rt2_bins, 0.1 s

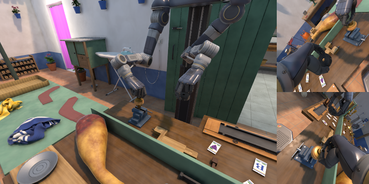R 478 -121 171, 0 0 -100, -6 100 0, 5, tips 18 32 106, 18 60 108, 6 44 67, -10 40 59, -21 39 54. L 415 118 233, 0 0 -100, -94 34 0, 52, tips 15 -13 124, 24 -79 126, 6 -80 125, -10 -43 56, -22 -42 51. Base. Camera 996 284 555, -70 -55 -46, -60 80 -4

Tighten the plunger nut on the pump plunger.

0 127 128 128 128 128 88 255 128 128 128 128 128 128 128 128 128 128 128 128 128 128 128 128 128 128 128 128 128 157 128 128 128 128 128 128 128 128 128 128 128 128 128 128 128 128 128 128
